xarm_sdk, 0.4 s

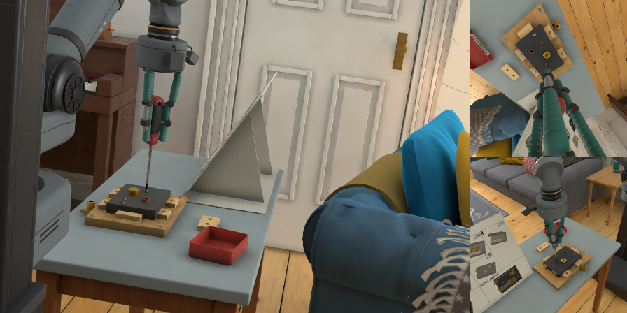R 660 -90 167, 0 1 -100, -15 99 1, 28. Camera -883 -416 529, 97 9 -24, 13 -98 12
arm.set_servo_cartesian([659.5, -90.0, 167.1, 179.5, -0.2, -171.5])
arm.set_gripper_position(188)

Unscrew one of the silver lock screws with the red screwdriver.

arm.set_servo_cartesian([661.2, -91.4, 163.1, 179.5, -0.1, -118.8])
arm.set_gripper_position(1)
